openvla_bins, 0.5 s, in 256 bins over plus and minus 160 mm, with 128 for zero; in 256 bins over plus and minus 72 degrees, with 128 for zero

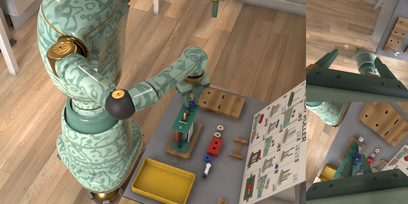R 138 0 1487, 2 66 75, 91 -33 26, 25. L 264 -387 1672, 2 66 75, -37 70 -61, 110. Base. Camera 1280, -2 -66 -75

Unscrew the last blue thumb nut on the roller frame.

129 128 128 127 128 127 101 128 128 128 128 128 128 255 128 128 128
